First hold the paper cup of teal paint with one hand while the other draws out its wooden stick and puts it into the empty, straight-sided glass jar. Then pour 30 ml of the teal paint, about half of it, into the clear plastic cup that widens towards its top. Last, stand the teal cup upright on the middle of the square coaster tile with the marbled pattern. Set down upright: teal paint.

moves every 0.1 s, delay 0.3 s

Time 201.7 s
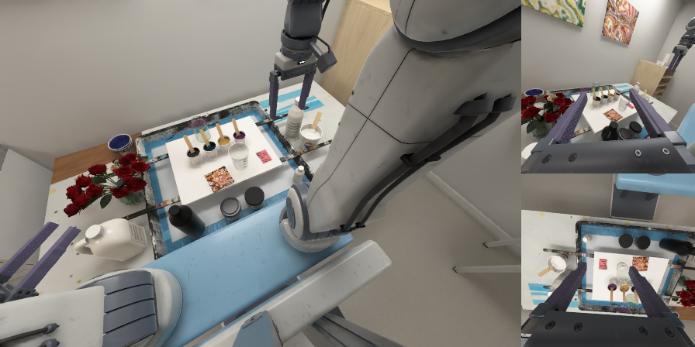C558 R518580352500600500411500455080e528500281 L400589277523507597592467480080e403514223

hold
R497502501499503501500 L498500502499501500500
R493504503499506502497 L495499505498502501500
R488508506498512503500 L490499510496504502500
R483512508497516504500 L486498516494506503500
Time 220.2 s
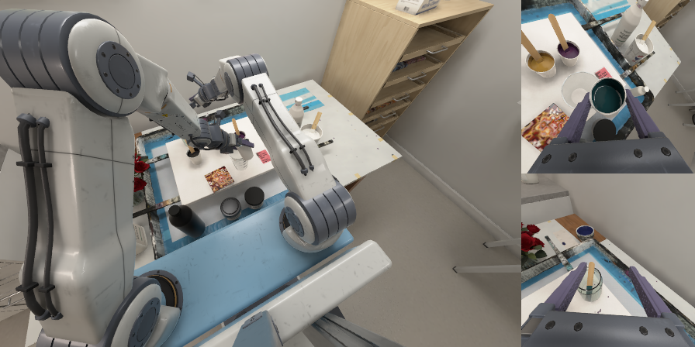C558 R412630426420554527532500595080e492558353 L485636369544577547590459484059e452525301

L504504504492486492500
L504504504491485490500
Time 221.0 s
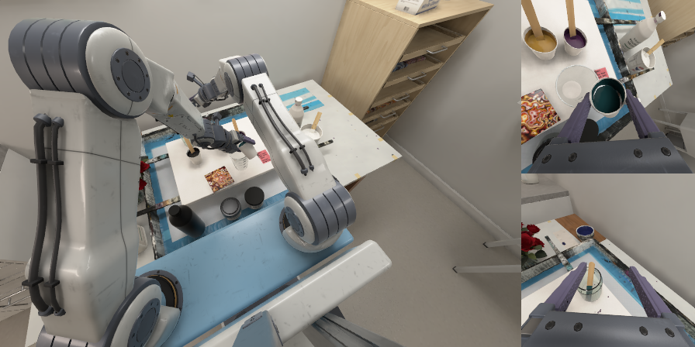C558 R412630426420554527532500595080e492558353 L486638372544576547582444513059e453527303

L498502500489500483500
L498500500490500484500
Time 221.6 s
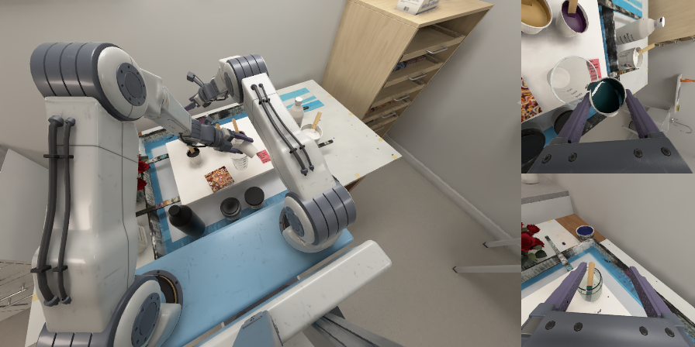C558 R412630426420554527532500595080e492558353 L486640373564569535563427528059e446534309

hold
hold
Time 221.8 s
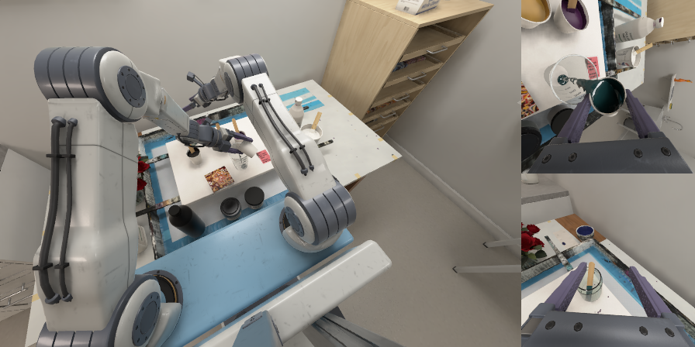C558 R412630426420554527532500595080e492558353 L486640373566567534560426530059e444536310

hold
R500500500
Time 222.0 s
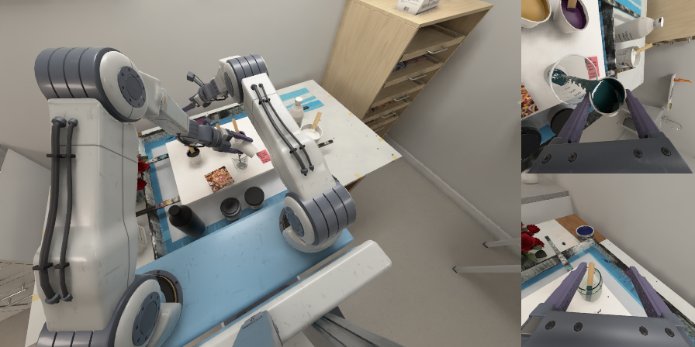C558 R412630427420554527532500595080e492558353 L486640373566567534560426530059e444536310

hold
hold
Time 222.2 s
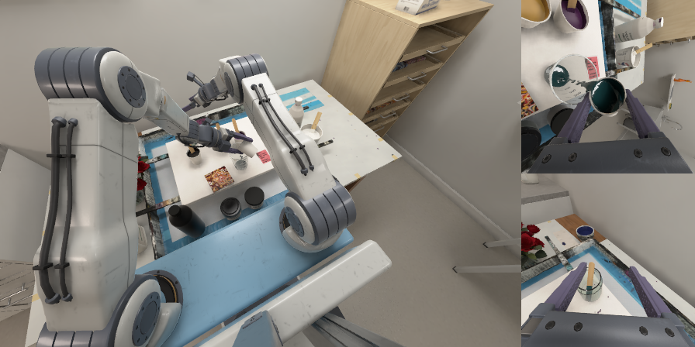C558 R412630427420554527532500595080e492558353 L486640373566567534560426530059e444536310

hold
hold
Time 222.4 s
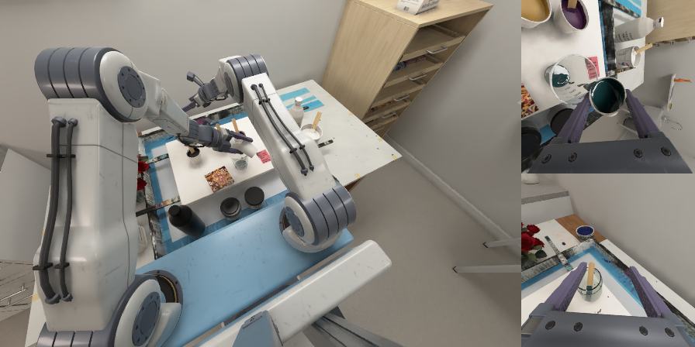C558 R412630427420554527532500595080e492558353 L486640373566567534560426530059e444536310

hold
hold
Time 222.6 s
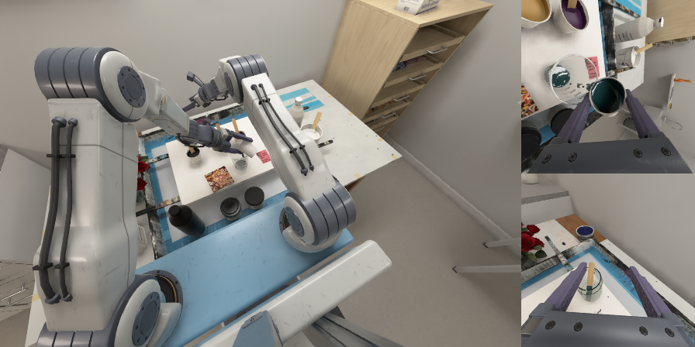C558 R412630427420554527532500595080e492558353 L486640373566567534560426530059e444536310

hold
hold
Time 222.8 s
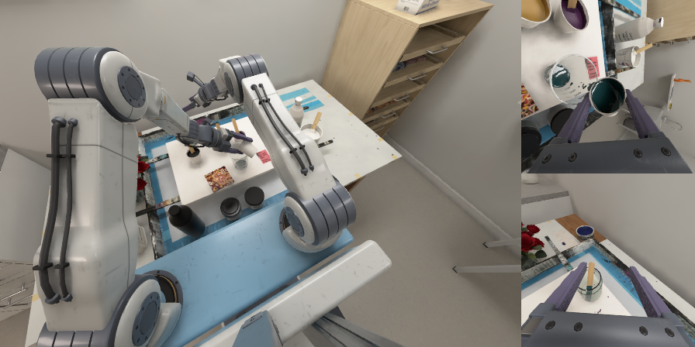C558 R412630427420554527532500595080e492558353 L486640373566567534560426530059e444536310

hold
hold
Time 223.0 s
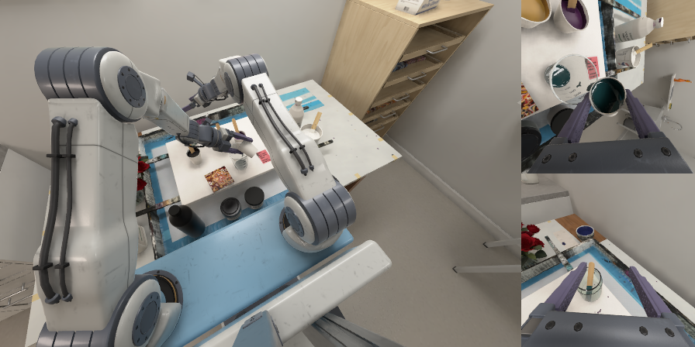C558 R412630427420554527532500595080e492558353 L486640373566567534560426530059e444536310

hold
hold
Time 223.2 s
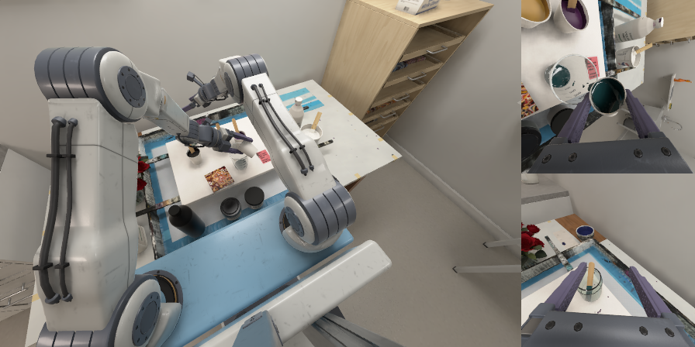C558 R412630427420554527532500595080e492558353 L486640373566567534560426530059e444536310

hold
hold
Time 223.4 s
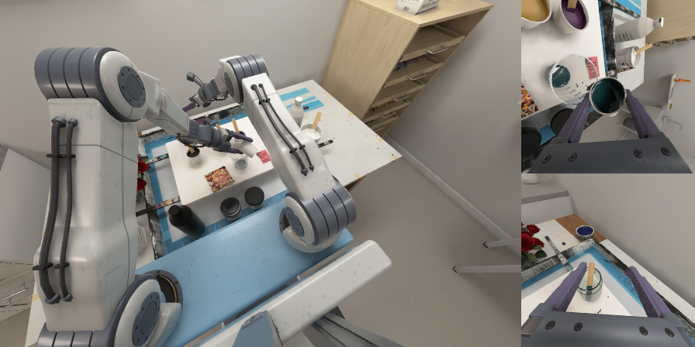C558 R412630427420554527532500595080e492558353 L486640373566567534560426530059e444536310

hold
L500499500500500501500
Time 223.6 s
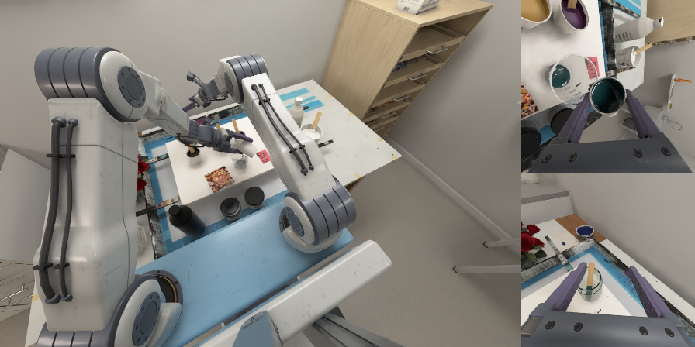C558 R412630427420554527532500595080e492558353 L486640373566567534560426530059e444536310

L500499499503500506500
L501499499507500511500
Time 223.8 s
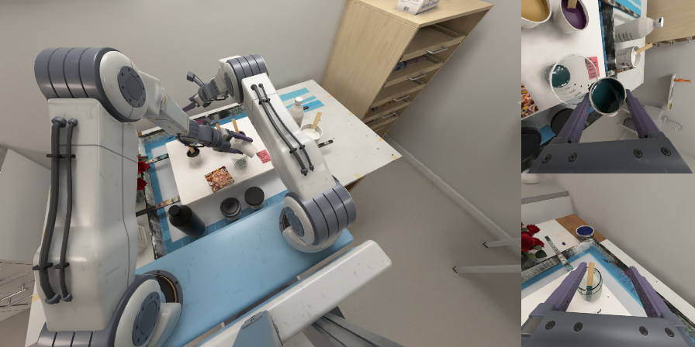C558 R412630427420554527532500595080e492558353 L486640373566567534560426530059e444536310

L502499499510500515500
L502498499511500517500
